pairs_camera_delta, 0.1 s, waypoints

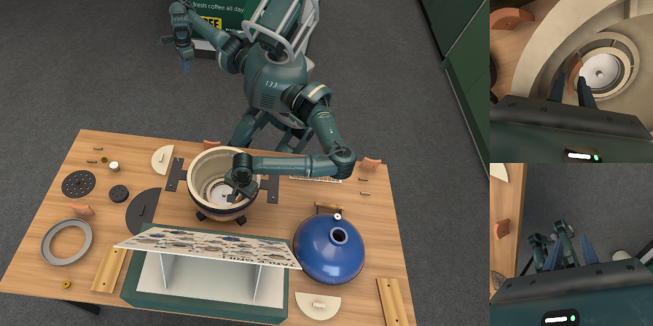R -253 -406 1312, -6 56 83, -49 -74 46, 33. L -17 123 1112, -5 56 83, -81 -50 30, 24. Base. Camera 1879, 5 -55 -83

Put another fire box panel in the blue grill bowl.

R: position x=+3 y=+7 z=-1 | L: position x=+0 y=-2 z=-3 rotation rx=+0.7 ry=+0.6 rz=-0.3 | base forward=+0 left=+0 turn_left=+0.0
